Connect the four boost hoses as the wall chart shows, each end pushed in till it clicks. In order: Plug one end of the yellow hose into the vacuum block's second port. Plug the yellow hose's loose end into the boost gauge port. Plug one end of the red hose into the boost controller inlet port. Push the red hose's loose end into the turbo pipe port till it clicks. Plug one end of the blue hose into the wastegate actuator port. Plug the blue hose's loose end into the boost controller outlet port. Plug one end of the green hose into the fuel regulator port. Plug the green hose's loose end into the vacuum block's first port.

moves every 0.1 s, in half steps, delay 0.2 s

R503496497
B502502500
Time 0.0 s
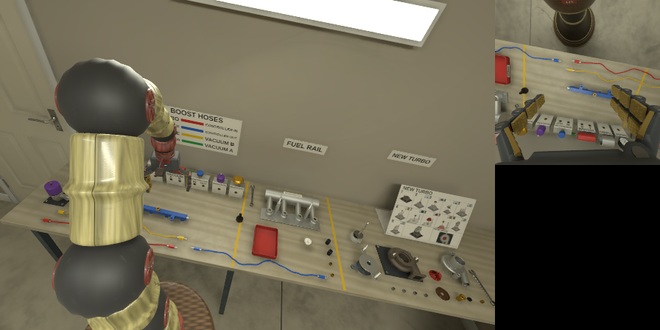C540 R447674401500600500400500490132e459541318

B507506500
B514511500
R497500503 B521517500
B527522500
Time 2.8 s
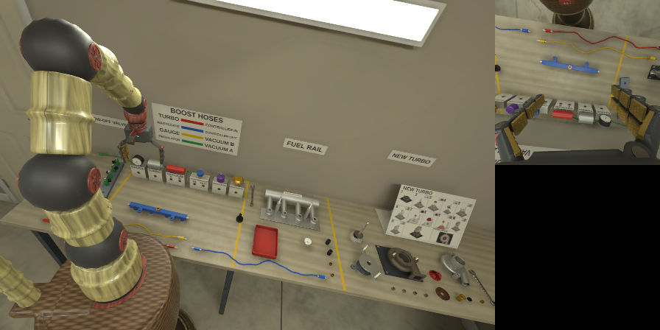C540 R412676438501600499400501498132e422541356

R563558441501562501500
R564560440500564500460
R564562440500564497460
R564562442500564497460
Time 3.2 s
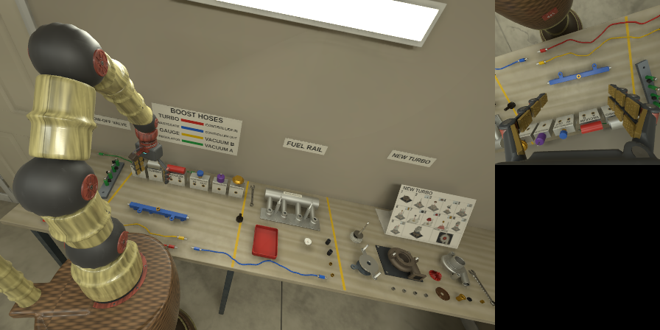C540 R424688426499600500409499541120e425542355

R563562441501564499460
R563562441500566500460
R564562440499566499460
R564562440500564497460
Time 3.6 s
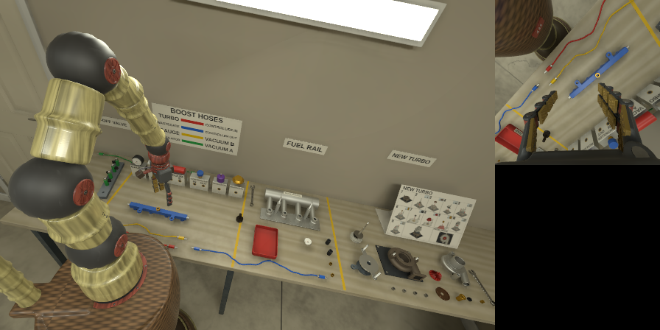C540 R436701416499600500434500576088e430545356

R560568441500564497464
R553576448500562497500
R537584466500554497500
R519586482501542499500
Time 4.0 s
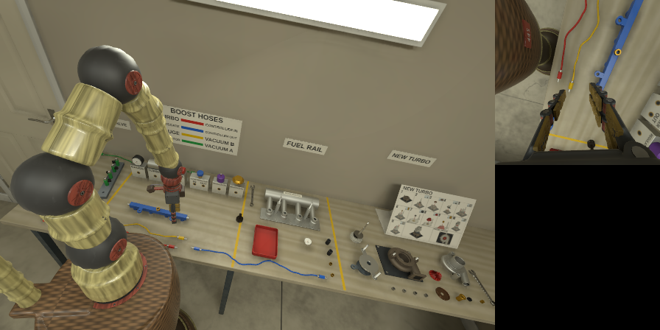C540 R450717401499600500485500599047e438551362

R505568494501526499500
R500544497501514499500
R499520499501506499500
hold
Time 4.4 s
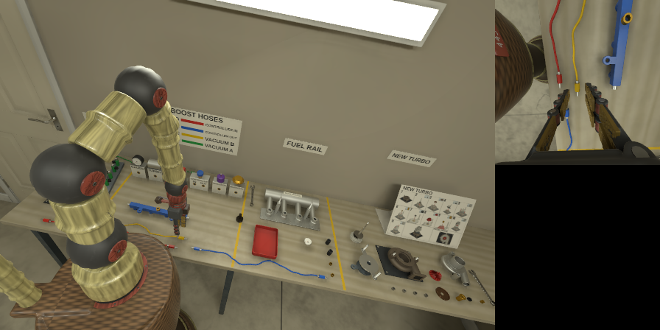C540 R454734398500600500513500599034e446562374

R500496497500500500500
hold
hold
hold
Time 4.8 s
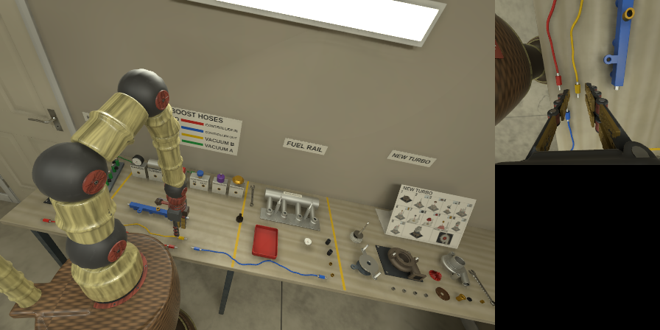C540 R454736398500600500515500599034e447565376

hold
R500496497
R500494497
hold
hold
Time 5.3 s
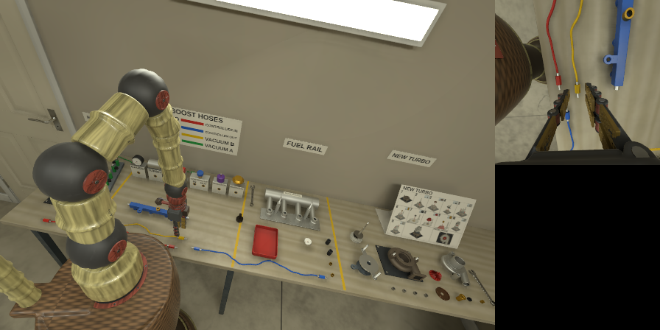C540 R454736398500600500514500599034e447565376

hold
hold
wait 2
R500518497500500500489
R497538497
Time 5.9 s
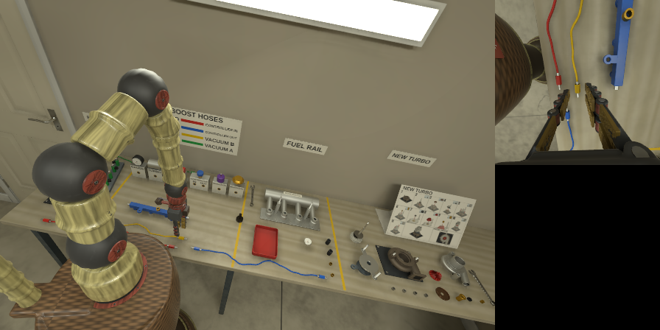C540 R454735398500600500514500599034e447564376

R497548497
R499546499501498499500
R500542497
R498534496500500500470
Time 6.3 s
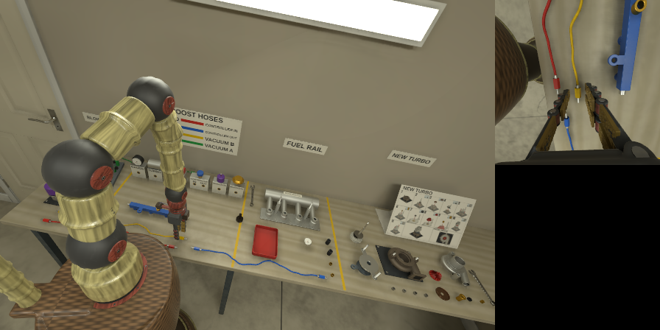C540 R454744398500600499514501599032e448570381

R500518497
hold
hold
hold
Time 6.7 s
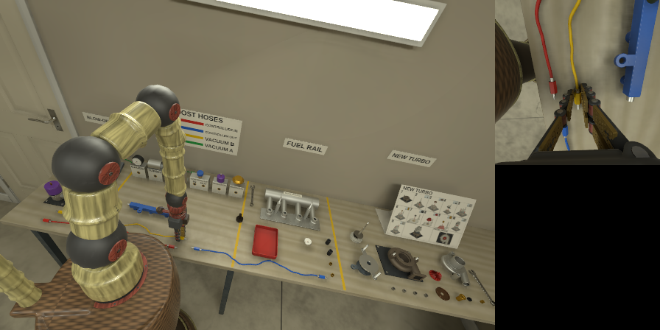C540 R454750398500600499514501599015e450577386

hold
hold
hold
hold
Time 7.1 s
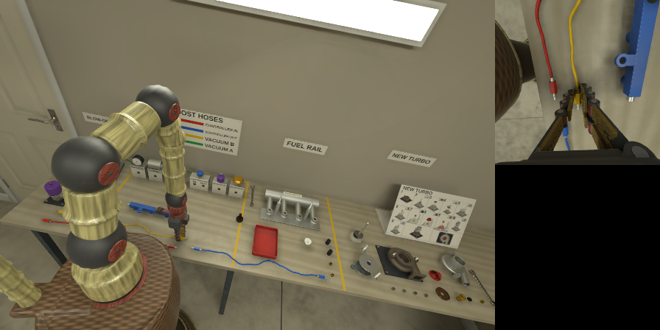C540 R454750398500600500514500599014e450577386

hold
hold
hold
hold
R499472499500494500500e489480476
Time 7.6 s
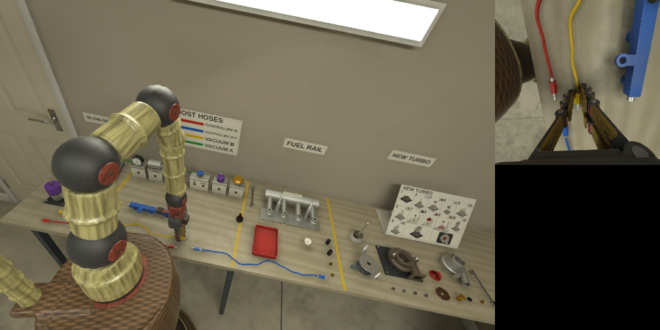C540 R454750398500600500514500599013e450577386

R499442499500486500500e478456453
R499410499500480500500e472430430
R497392506500472500500
R488392530500460500500
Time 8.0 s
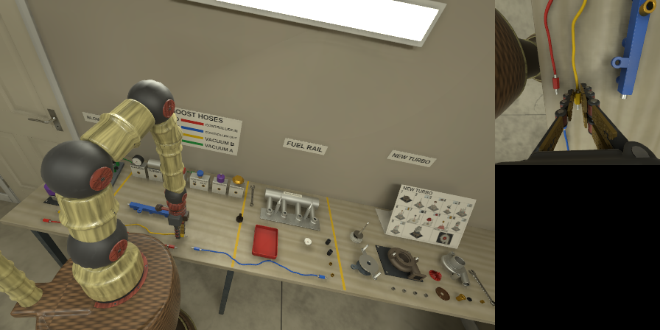C540 R454742398500600500507500600013e448572381

R480406560500448500500
R471438590499440501500
R464470609499436501500
R462490617500434500500
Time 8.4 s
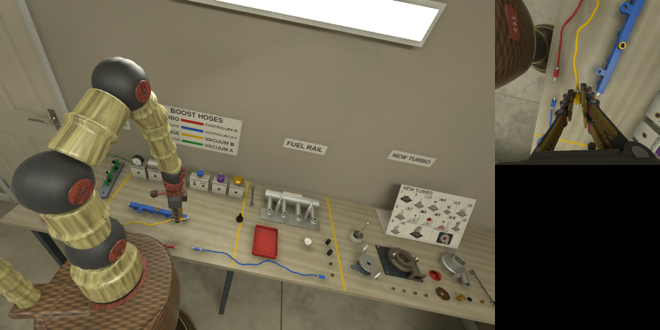C540 R451721407501600501474499597013e440557367

R462494617501434501500
R462496615501436501500
R462496615501436501500
R460500613503436500500
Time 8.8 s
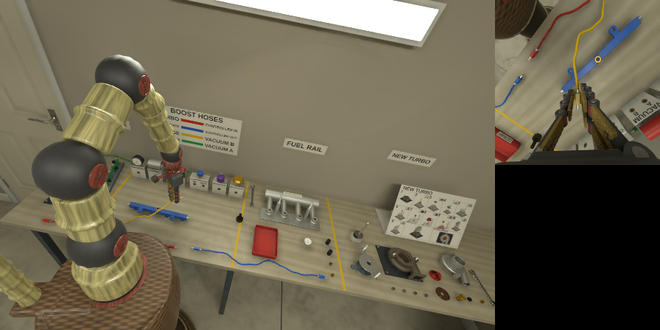C540 R443719432501600499432501573013e435559377

R463508613504438501500
R471540596501442501500
R483572574501450501500
R493584548504464501500
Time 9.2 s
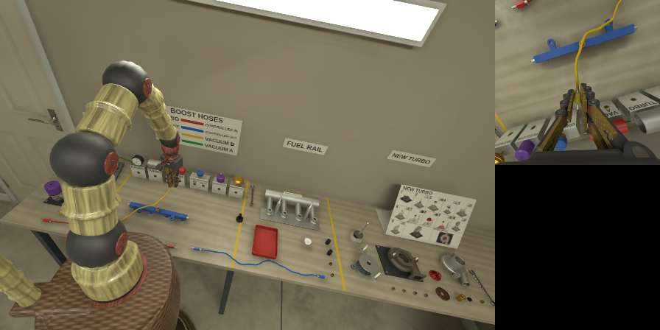C540 R435721457501600500406501534013e431567391

R503576530504478501500
R505556518503490500500
R505534513
R502514507
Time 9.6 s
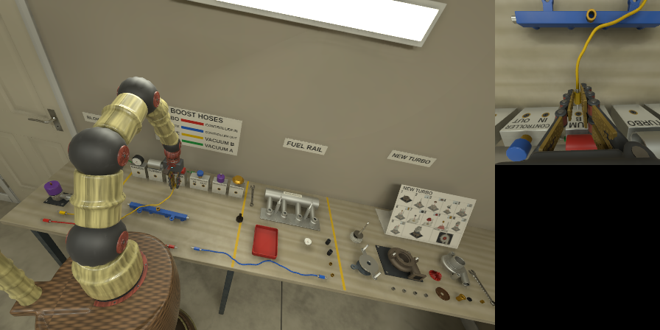C540 R433739467500600500401500511013e431582405

R501504501
hold
hold
hold
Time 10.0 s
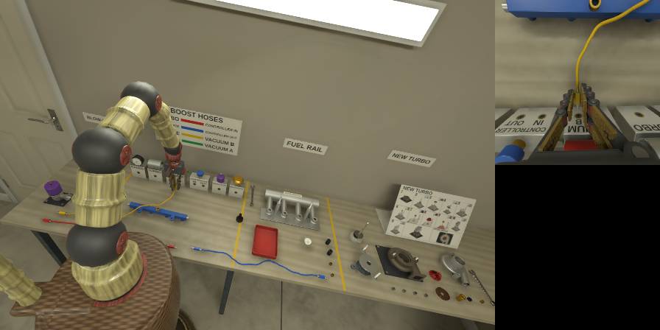C540 R434742469500600500401500511013e431586408

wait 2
R500496506500498500500
R502498513
R502498515500496500500
R502498515
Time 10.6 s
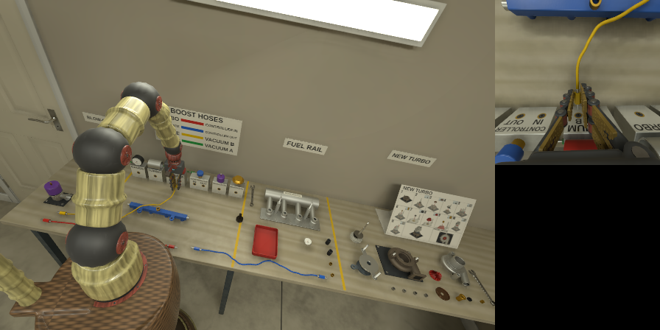C540 R434742469500600500401500510013e431586408

hold
R501498499
hold
hold
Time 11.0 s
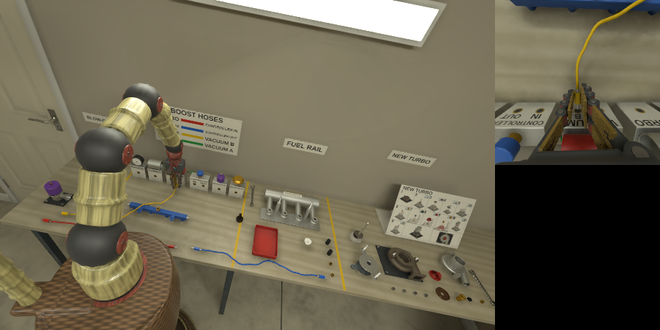C540 R434742473500600500400500508013e431588410

hold
hold
R500498500
R501498501
R502498504
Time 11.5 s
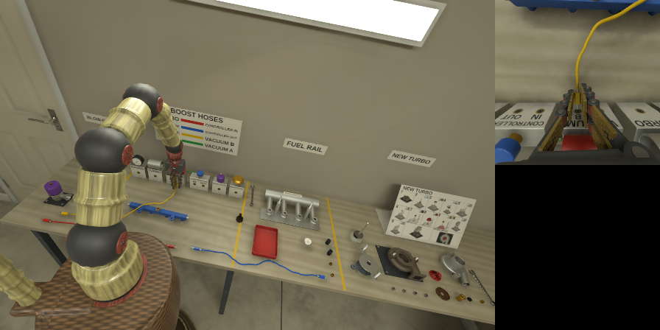C540 R434742472500600500400500508013e431588410

R503496508
R502496510
R502496510
R502496510
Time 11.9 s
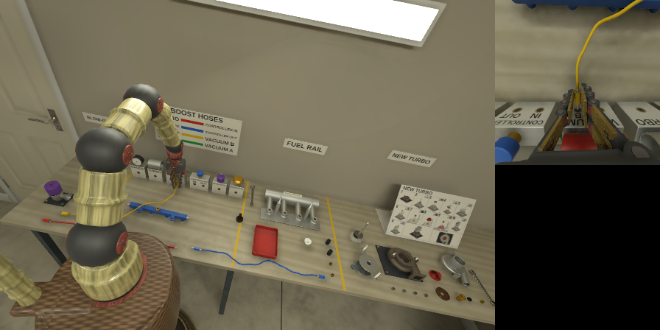C540 R434743474500600500400500508013e431589410

hold
hold
R503496511
R503496514
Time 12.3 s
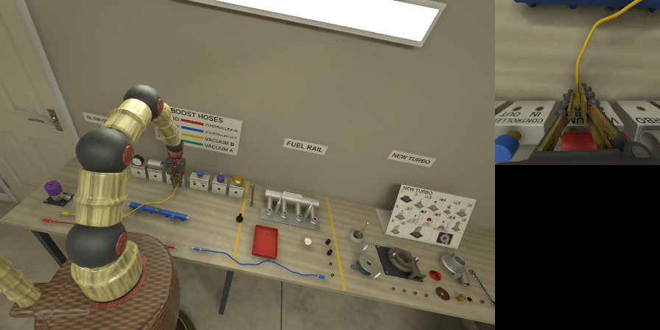C540 R434742474500600499400500508013e431590411

hold
hold
R502498504
R501500496
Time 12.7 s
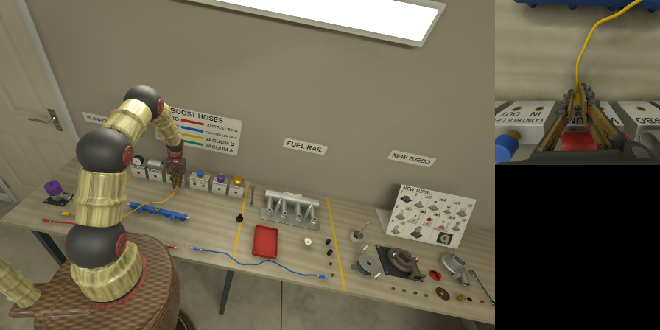C540 R434742474500600499400500508013e432590411

hold
R501498501
R502498504
R503498508
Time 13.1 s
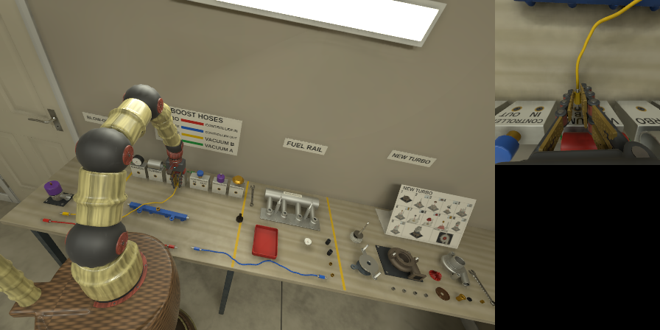C540 R434743474500600501400500508013e431589410

hold
hold
R501498501
R501496493
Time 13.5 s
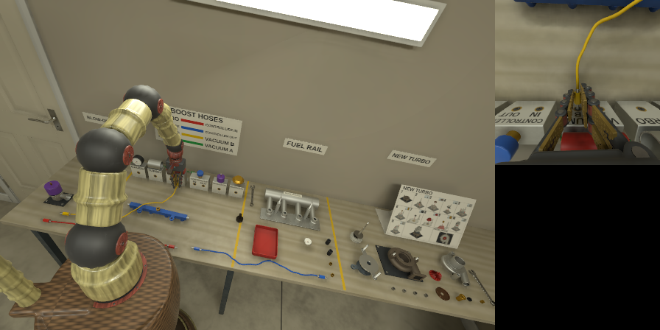C540 R434743474500600499400500508013e431590411

R498496485
R498496479
R498494485
hold
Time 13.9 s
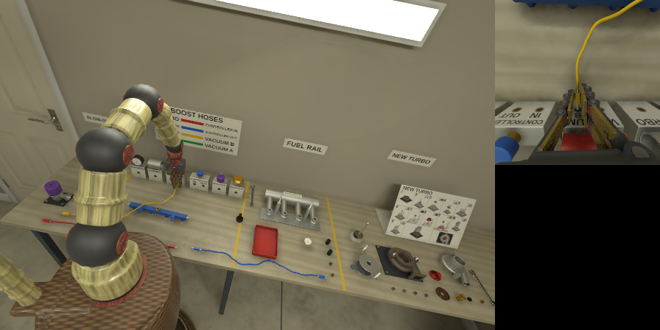C540 R434743473500600500400500508013e431589410

R500496497497500500500
hold
R501498499
hold
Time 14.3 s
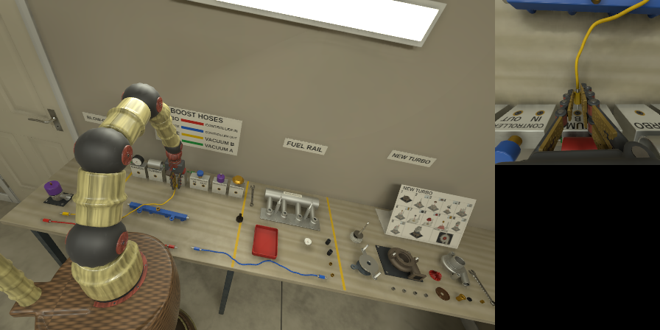C540 R434742471500600500400500508013e431588409

hold
R501496496
R501496496
hold
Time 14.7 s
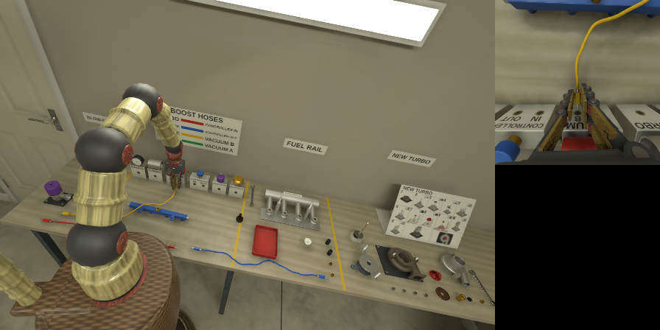C540 R434743471500600499400500508013e431588410

hold
hold
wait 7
R500498506503498500500
R500498511
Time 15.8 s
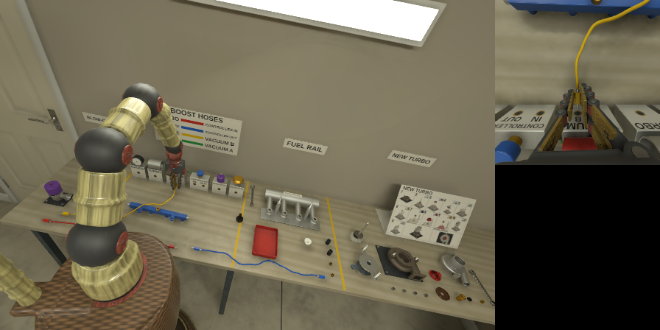C540 R434743471500600499400500508013e431588409

R502498513503498500500
R503496511
R503496511
R502496510
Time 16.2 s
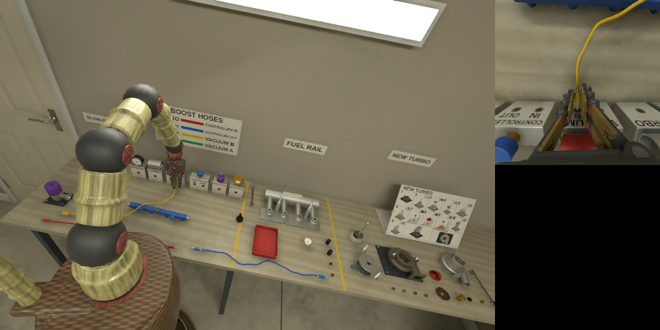C540 R434743474500600501400500507013e431589410

hold
hold
R502496507
R502496513
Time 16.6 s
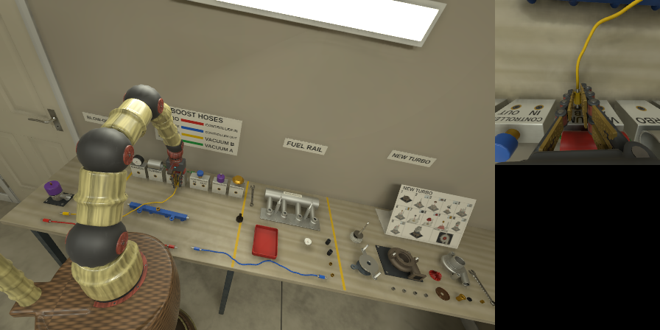C540 R434743475500600501400500507013e431589411

R504492523506498500500
R505488532508496500500
R506486538510496498500
R507482545513496498500
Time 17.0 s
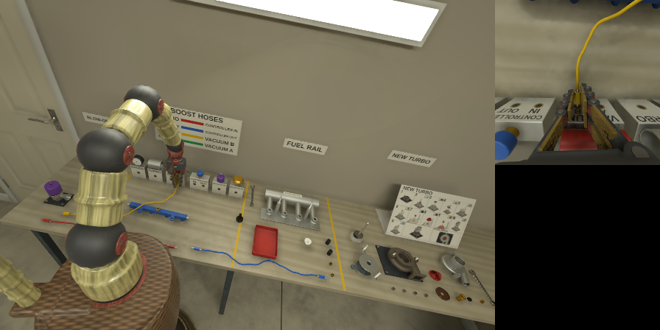C540 R435743476500600501400500506013e432590411

R508480551514496499500
R508480551514498499500
R508478553515498498500
R508478556
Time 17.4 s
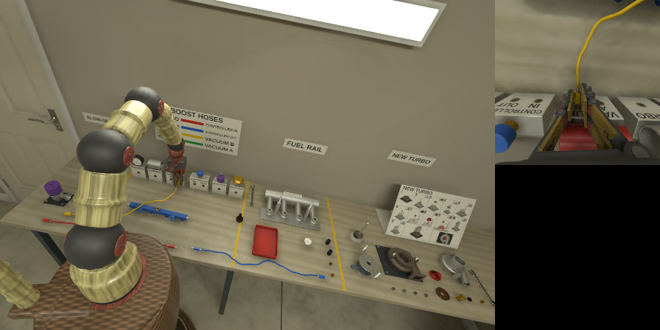C540 R435742478500600501400500504014e432591412

hold
hold
R506480546514500499500
R506484535511500500500
R504486525510500498500
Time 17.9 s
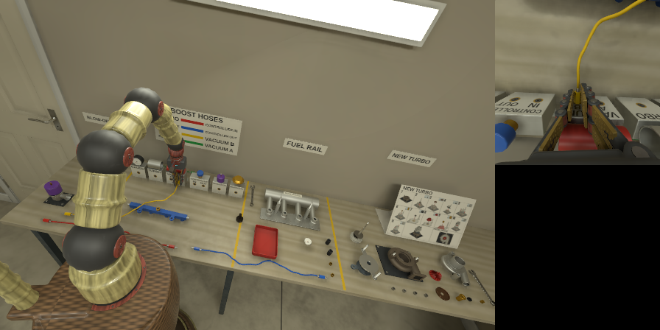C540 R435742478500600501400500503014e432592413

R502490515507498498500
R500492506504498498500
R500496497503498500500
R500496494501500501500
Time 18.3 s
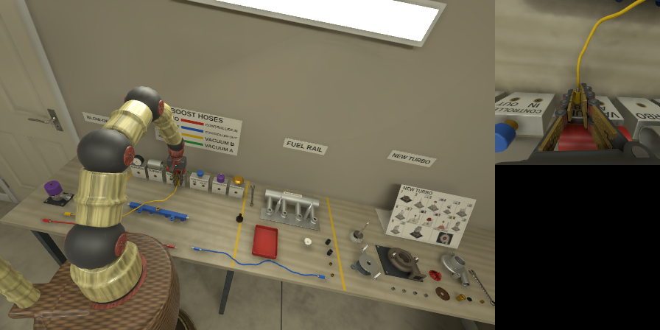C540 R435742478500600501400500503014e432591413

hold
hold
R500496494500500500516
hold
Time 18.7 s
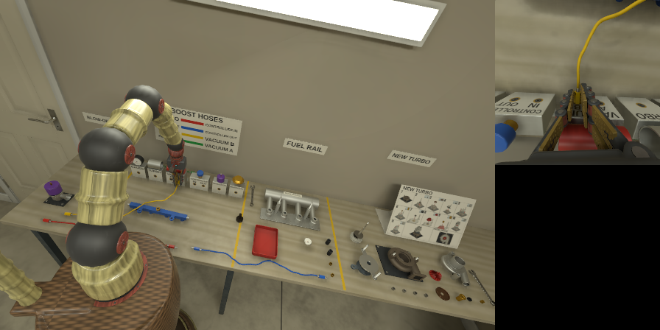C540 R435743478500600501400500503014e432590412

hold
hold
hold
hold
hold
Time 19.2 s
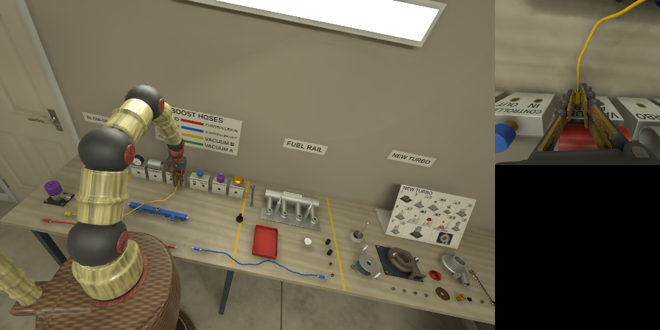C540 R435743478500600501400500503017e432590411

hold
R500486494500498500504
R498464482
R496436466500490500500
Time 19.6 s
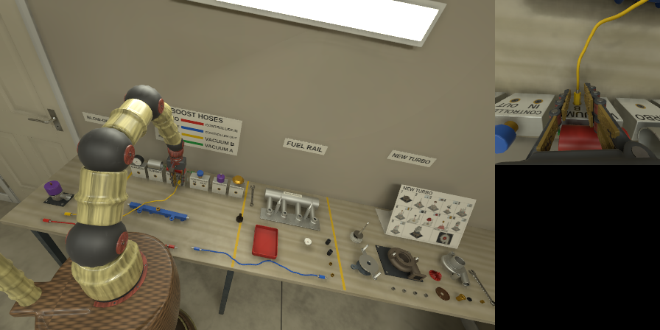C540 R435742478500600501400500503030e432590411

R495412455500474500500
R475408450500462500500
R443426444499454499500
R411454442497454500500
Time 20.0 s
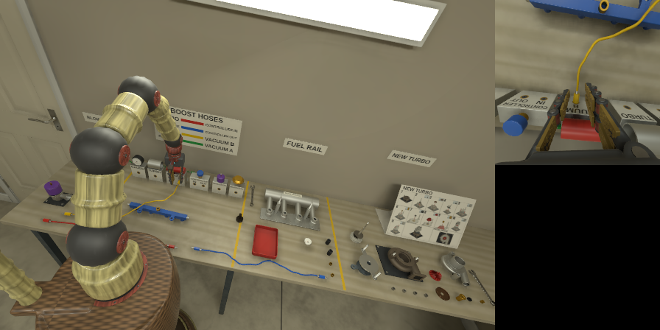C540 R434730472500600502400500493034e431579404

R392480446497458500500
R385496445497462500500
R385500445499464501500
R385498445499464501500
